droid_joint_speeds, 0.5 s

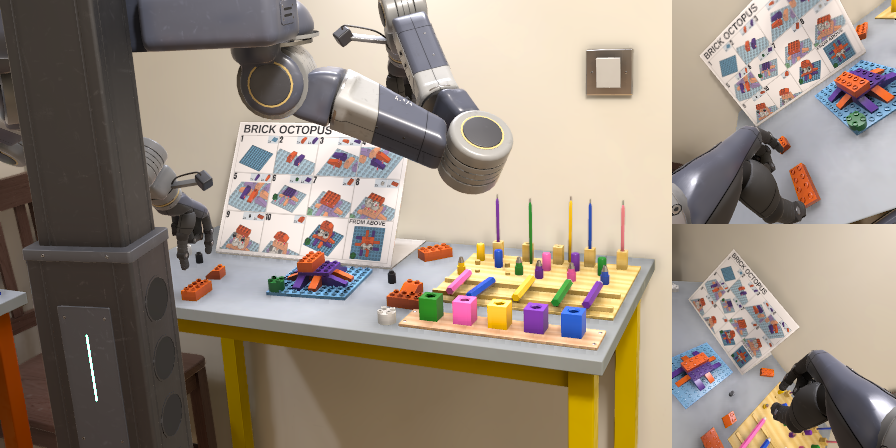R joints 83 70 -55 121 76 -94 16, 398 -318 312, 0 0 -100, 99 17 0, 9, tips 15 30 124, 15 64 126, 6 43 74, -10 40 66, -22 40 59. L joints 40 66 -124 126 12 -83 98, 345 82 81, 0 -1 -100, -100 8 0, 52, tips 15 -1 124, 15 -92 125, 6 -44 74, -10 -40 66, -22 -39 59. Torso joints 601. Base. Camera -1179 -675 600, 92 29 -27, 28 -96 -7

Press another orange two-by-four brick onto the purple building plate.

[0.00, 0.00, 0.00, 0.00, 0.00, 0.00, 0.00, 0.91, 0.000, 0.000, 0.000, 0.000, 0.000, 0.000, 0.000, 0.000, 0.000, 0.000, 0.000, 0.000, 0.000, 0.000, 0.000, 0.06, -0.02, -0.12, -0.04, -0.10, 0.07, 0.04, 0.46, 0.000, 0.000, 0.000, 0.000, 0.000, 0.000, 0.000, 0.000, 0.000, 0.000, 0.000, 0.000, 0.000, 0.000, 0.000, 0.000, 0.000, 0.000, 0.000]
